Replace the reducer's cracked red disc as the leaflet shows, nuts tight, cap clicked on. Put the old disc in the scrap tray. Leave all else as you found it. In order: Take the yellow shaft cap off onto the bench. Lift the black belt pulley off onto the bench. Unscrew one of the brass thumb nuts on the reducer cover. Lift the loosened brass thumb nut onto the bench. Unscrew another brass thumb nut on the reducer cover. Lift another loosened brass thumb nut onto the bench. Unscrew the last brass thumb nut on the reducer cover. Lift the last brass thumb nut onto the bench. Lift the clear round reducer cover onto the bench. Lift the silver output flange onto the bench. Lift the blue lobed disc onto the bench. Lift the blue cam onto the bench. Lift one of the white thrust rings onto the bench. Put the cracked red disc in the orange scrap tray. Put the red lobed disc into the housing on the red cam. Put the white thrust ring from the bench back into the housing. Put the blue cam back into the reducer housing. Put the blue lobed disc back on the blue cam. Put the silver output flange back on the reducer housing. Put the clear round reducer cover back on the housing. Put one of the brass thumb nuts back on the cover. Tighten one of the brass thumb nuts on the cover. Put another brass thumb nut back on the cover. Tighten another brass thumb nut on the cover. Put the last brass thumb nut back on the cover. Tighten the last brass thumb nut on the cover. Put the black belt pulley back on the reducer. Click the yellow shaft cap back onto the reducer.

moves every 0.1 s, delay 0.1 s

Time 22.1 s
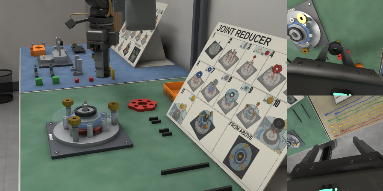C521 R496512326500600500516500401110e443443293 L470572488500600500525500597040e426477520

L507506539500519500500
L506512533500516500500e493515512
L505524525500512499500e498523510
L503536516500508500500
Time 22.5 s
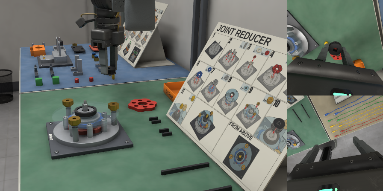C521 R496512326500600500516500401110e443443293 L473576503500600500548500588040e422480526

L501542507
L500542501e506532502
L500536499501500499500e504532503
L500529500e504523500
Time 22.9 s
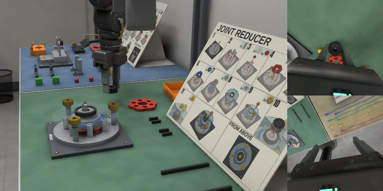C521 R496512326500600500516500401110e443443294 L473593505499600500552501585040e424492527

L500520500
L499513500
L500506500
hold
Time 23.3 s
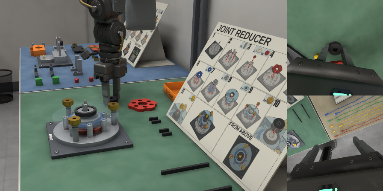C521 R496512326500600500516500401110e443443294 L473600506500600500552500585040e426499527

hold
hold
L500501500500500500516
L500499500
L500492500
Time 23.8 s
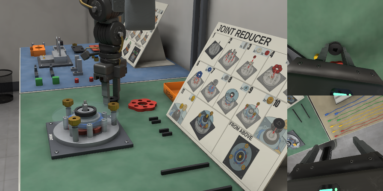C521 R496512326500600500516500401110e443443294 L473601506500600500552500585044e426500527

L500482500
L499470499
L500461497499501500500
L501457493499504500500
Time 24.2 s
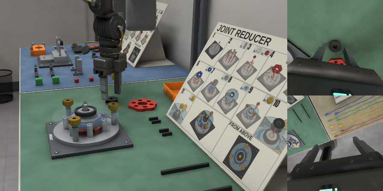C521 R496512326500600500516500401110e443443294 L473596506500600500552500585056e424496528

L501461486500508500485
L503473476501513500500
L504486466500517501500
L504496461500520501500e518490479
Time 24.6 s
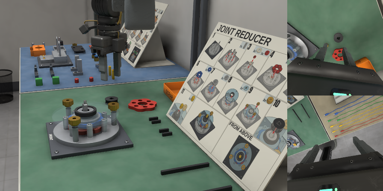C521 R496512326500600500516500401110e443443294 L474578500501600500561500579041e424487527

L505499458500522500500
L505499457500523500500
L505499457500523500500
L505500458500522500500
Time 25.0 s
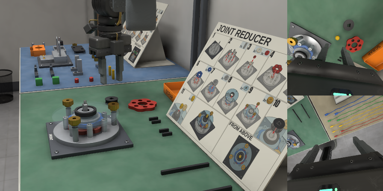C521 R496512326500600500516500401110e443443294 L476577483500600500582500557041e432483517

L505500458500522500500
L505500458499522500500
L504500459499521500500
L503501466500518500500
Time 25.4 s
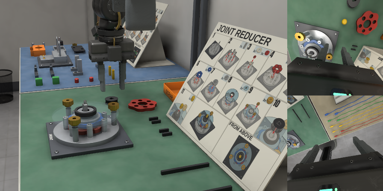C521 R496512326500600500516500401110e443443294 L478577466500600500596500528041e439482506

L503502473500514500500
L502509483500509500500
L501516492500505500500
L500518498
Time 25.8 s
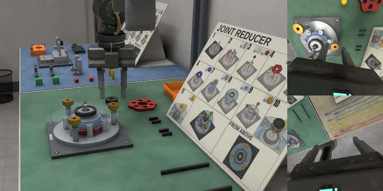C521 R496512326500600500516500401110e443443294 L480578454500600500600500508041e444483497

L500514500499500500460
L500507500
L500503500500500500500
hold
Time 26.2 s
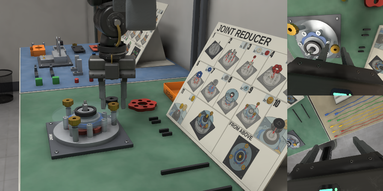C521 R496512326500600500516500401110e443443294 L480585453500600499600500505031e446487496

L499500500
hold
hold
hold
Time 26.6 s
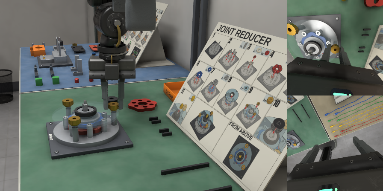C521 R496512326500600500516500401110e443443294 L480585453500600500600500505026e446487496

L500500500500477500500e500501501
L500500500500454500500
L500500500500442500500
L500500500500441500500
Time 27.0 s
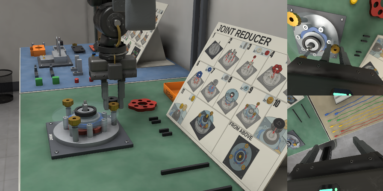C521 R496512326500600500516500401110e443443293 L480585453500600500594500535026e446488497

L500500500500442500500
L500500500500442500500e500503501
L500500500500442500500e500498499
L500500500500442500500
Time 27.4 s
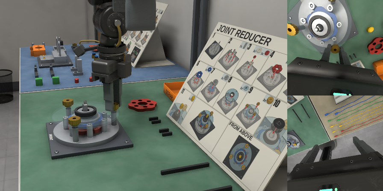C521 R496512326500600500516500401110e443443293 L480585453500600500536500593026e446492498

L499500500500442500500e500500500
L499500500500441500500e500499500
L499500500500442500500e500500500
L500500500500442500500e500500500
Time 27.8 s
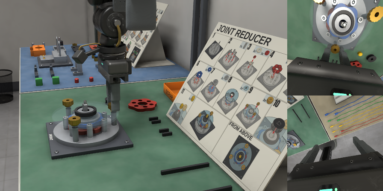C521 R496512326500600500516500401110e443443294 L480585453500600500455500589026e446492498

L500500500500442500500
L500500500500442500500e500499500
L500500500500441500500e500497499
L499500500500442500500e500497499
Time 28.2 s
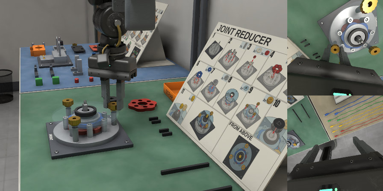C521 R496512326500600500516500401110e443443294 L480585453500600500407500537026e446492498

L499500500500441500500e500498499
L499500500500442500500
L499500500500442500500e500500500
L499500500500441500500e500499500
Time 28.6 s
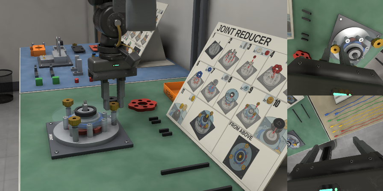C521 R496512326500600500516500401110e443443294 L480585453500600500415500447026e446492498

L500500500500442500500
L500500500500445500500e500508503
L500500500500465500500
L499500500500486500500
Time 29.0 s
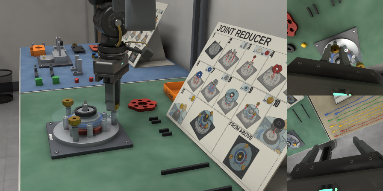C521 R496512326500600500516500401110e443443293 L480584453500600500482500402026e446493498

hold
hold
L499500500500500500514
L499500500500500500510
hold
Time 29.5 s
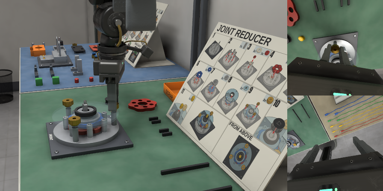C521 R496512326500600500516500401110e443443293 L480584453500600500494500400026e446493498

hold
L500500500500504499500
L501500500500523500500
L500500500500544500500e500491497
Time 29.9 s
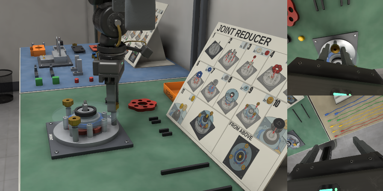C521 R496512326500600500516500401110e443443293 L480585453500600500492500400036e446493499

L500499499500556500500
L500499500500557500500
L500500500500557500500e500489495
L500500500500558500500
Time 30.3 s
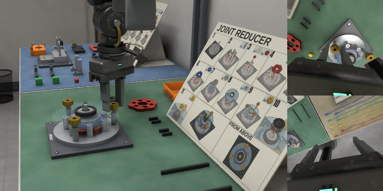C521 R496512326500600500516500401110e443443293 L480585453500600500429500429036e446490497

L500500500500558500500
L500499500500558500500e499489496
L500499500500558500500
L500499500500558500500e499487494
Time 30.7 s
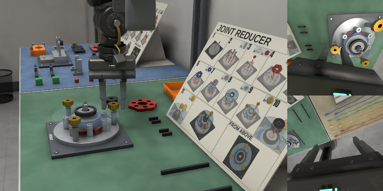C521 R496512326500600500516500401110e443443294 L480585453500600500400500494036e446486495

L500500500500557500500
L499500500500557500500e500496498
L500500500500557500500
L500500501500558500500e500502502
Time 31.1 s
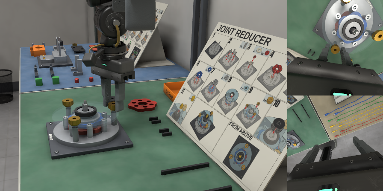C521 R496512326500600500516500401110e443443294 L480584453500600500428500570036e446482493

L500500500500558500500
L500500500500558500500e499501503
L500500500500558500500
L500500500500557500500e499498501
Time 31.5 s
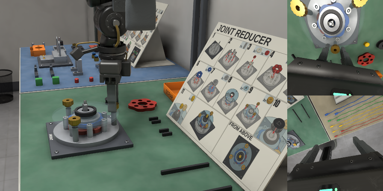C521 R496512326500600500516500401110e443443293 L480585453500600500503500600036e446482493

L500499500500557500500e500501501
L500500500500557500500
L500500500500558500500e500502501
L500500500500558500500
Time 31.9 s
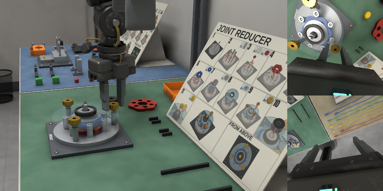C521 R496512326500600500516500401110e443443293 L480584453500600500581500558036e446481493

L499500500500558500500e500501501
L500500500500558500500
L500500500500558500500
L500500500500554500464
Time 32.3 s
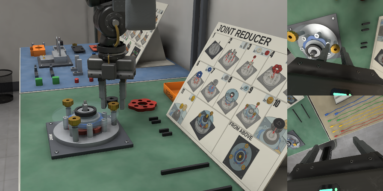C521 R496512326500600500516500401110e443443293 L480585453500600500598500479036e446481493

L500499500500534500500
L500499500500513500500
hold
hold
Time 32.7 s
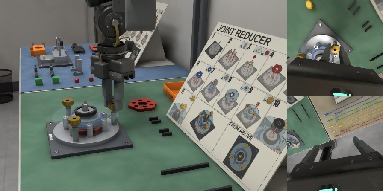C521 R496512326500600500516500401110e443443293 L480584453500600500574500433027e446479491

hold
L500500500500496500500
L500500500500477500500
L500500500500456500500
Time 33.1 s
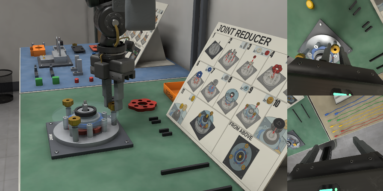C521 R496512326500600500516500401110e443443293 L480584453500600500578500437026e446479491

L500500500500444500500
L500500500500442500500
L500500500500442500500
L499500500499442500500
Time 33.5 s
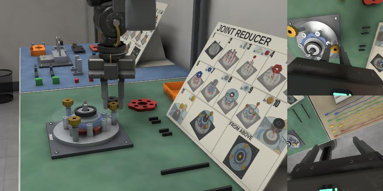C521 R496512326500600500516500401110e443443293 L480584453500600500599500510026e446483494

L499500500499442500500
L499500500500442500500
L499500500500441500500
L499500500500441500500e500508503
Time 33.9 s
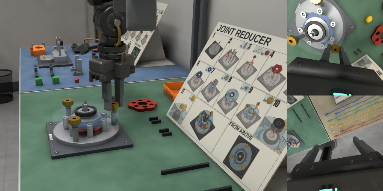C521 R496512326500600500516500401110e443443293 L480584453500600500559500581026e446488497

L499500500500442500500
L499500500500442500500e500503501
L499500500500443500500e500500500
L499500500500442500500
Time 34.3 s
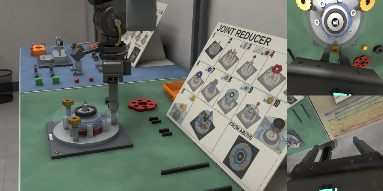C521 R496512326500600500516500401110e443443294 L480584453500600500490500599026e446491498

L499500500500442500500e500500500
L499500499500441500500e500499500
L499500499500441500500e500497499
L499500499499441500500e500498499
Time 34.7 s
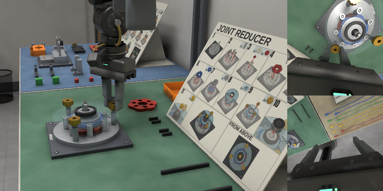C521 R496512326500600500516500401110e443443294 L480584453500600500414500551026e446491498

L499500499499442500500
L499500499500442500500e500500500
L499500499500442500500
L500500499500442500500e500501501
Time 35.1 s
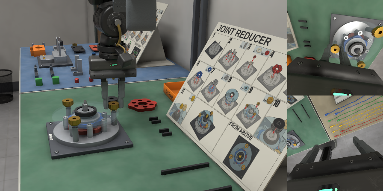C521 R496512326500600500516500401110e443443294 L480584453500600500405500470026e446491498

L500500499500441500500e500499500
L500500499500442500500e500500500
L500500500500443500500
L500500500500446499500e499504504
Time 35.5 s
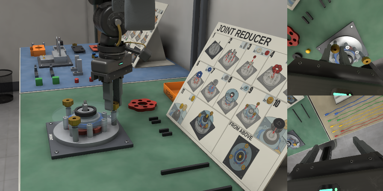C521 R496512326500600500516500401110e443443294 L480584453500600500459500409026e446491498

L500500500500465499500
hold
L500500500500498500500
hold
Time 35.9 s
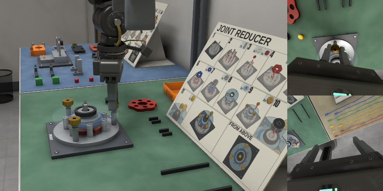C521 R496512326500600500516500401110e443443293 L480584453500600500499500400026e446493499

L500500500500500500515
L500500500500500500509
hold
hold
L500500500500504500500
